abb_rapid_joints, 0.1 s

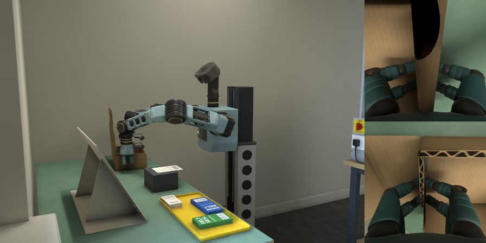R joints 94 35 -92 94 -97 83 145, 534 -117 24, 20 2 -98, -9 100 0, 0, tips 18 -10 128, 19 4 125, -19 5 124, -19 -8 125. L joints 112 22 -123 81 -65 70 143, 535 110 3, 1 -2 -100, -7 100 -2, 12, tips 19 13 109, 19 -16 108, -19 -15 108, -19 13 108. Torso joints 536. Base. Camera 590 1737 456, -20 -97 -13, -98 21 -1
T_ROB_R: MoveAbsJ [93.8,34.7,-92.2,94.4,-96.6,83.1,145.1], vmax, fine, tool0;
T_ROB_R: g_MoveTo 0.0;
T_ROB_R: Set_thumb [17.6,-10.4,128.4];
T_ROB_R: Set_index [18.6,4.4,124.8];
T_ROB_R: Set_middle [-18.6,5.4,123.9];
T_ROB_R: Set_ring [-18.6,-8.5,125.4];
T_ROB_L: MoveAbsJ [112.0,21.8,-122.6,80.5,-64.5,70.2,142.8], vmax, fine, tool0;
T_ROB_L: g_MoveTo 12.1;
T_ROB_L: Set_thumb [18.6,12.7,108.8];
T_ROB_L: Set_index [18.6,-15.6,107.8];
T_ROB_L: Set_middle [-18.6,-15.4,107.8];
T_ROB_L: Set_ring [-18.6,12.7,108.0];
Set_torso [536.0];
Set_base [0.0,0.0,0.0];

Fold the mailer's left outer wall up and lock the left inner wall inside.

T_ROB_R: MoveAbsJ [93.1,33.7,-92.5,92.5,-96.1,83.0,144.1], vmax, fine, tool0;
T_ROB_R: Set_thumb [17.6,-5.3,126.4];
T_ROB_R: Set_index [18.6,-1.1,121.8];
T_ROB_R: Set_middle [-18.6,-3.8,118.8];
T_ROB_R: Set_ring [-18.6,1.8,120.4];
T_ROB_L: MoveAbsJ [109.5,21.4,-123.1,79.1,-64.9,68.8,141.9], vmax, fine, tool0;
T_ROB_L: g_MoveTo 11.3;
T_ROB_L: Set_thumb [18.6,12.1,108.5];
T_ROB_L: Set_index [18.6,-15.1,107.6];
T_ROB_L: Set_middle [-18.6,-14.9,107.6];
T_ROB_L: Set_ring [-18.6,11.7,107.4];
Set_base [0.2,-0.1,0.0];
